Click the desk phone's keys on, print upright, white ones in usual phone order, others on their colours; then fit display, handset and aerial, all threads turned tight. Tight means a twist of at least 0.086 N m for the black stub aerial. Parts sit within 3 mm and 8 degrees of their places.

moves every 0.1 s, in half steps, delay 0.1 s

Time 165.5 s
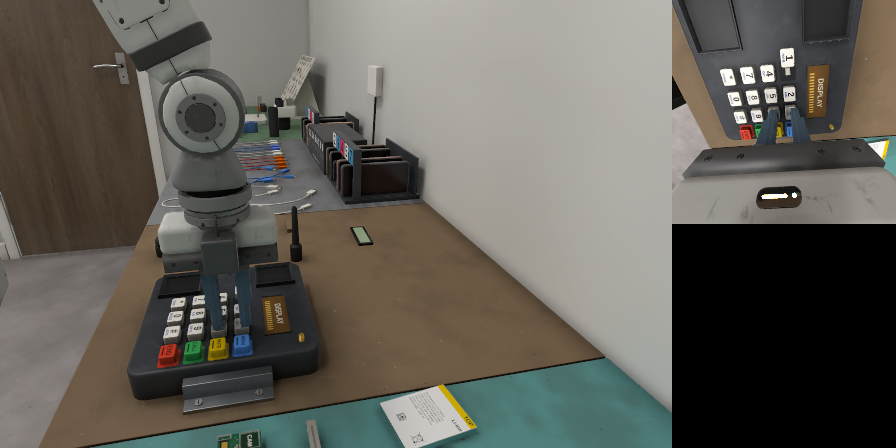C524 R467575347500600500598500520019e422435340

R503490503
R511482510500500500527
R528482527
R546488544
R565492562500502500500
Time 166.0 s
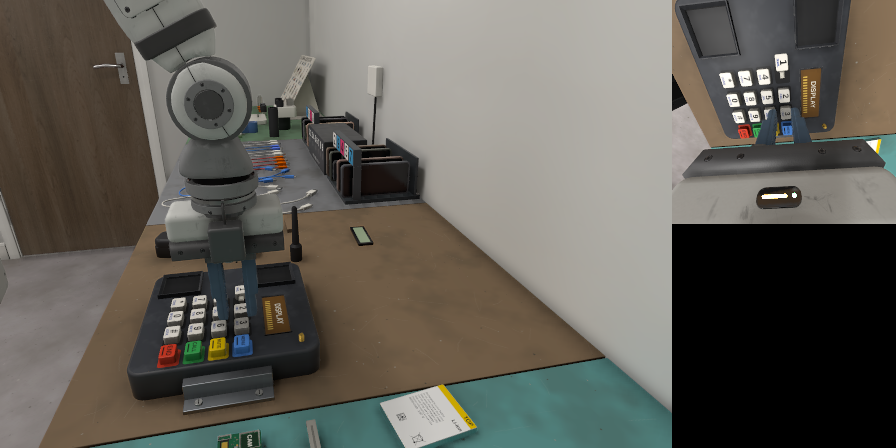C524 R469572350500600500598500520024e421434341

R576494577
R581496589
R579496594
R572498601
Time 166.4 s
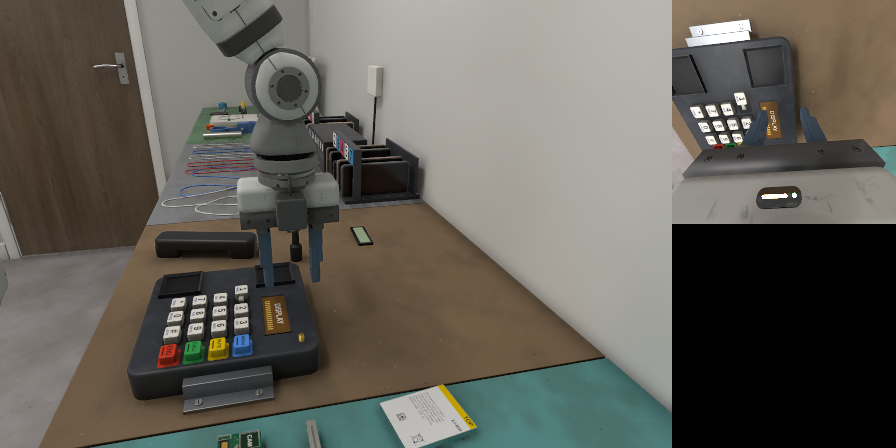C524 R487570368500600499598500519046e431442351

R564500604503502499500
R557502608
R549502611500502500500
R541504617500502500500
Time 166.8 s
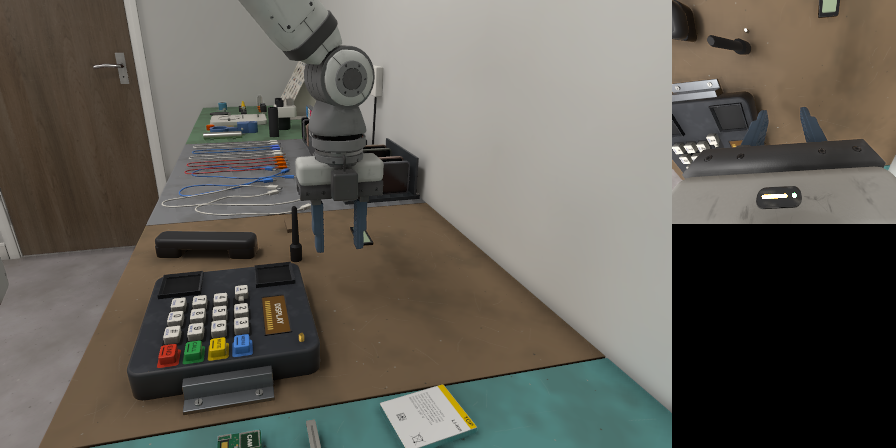C524 R499570388500600500598500518046e436449360

R534508619
R526514611
R521518601
R515524582503502499500
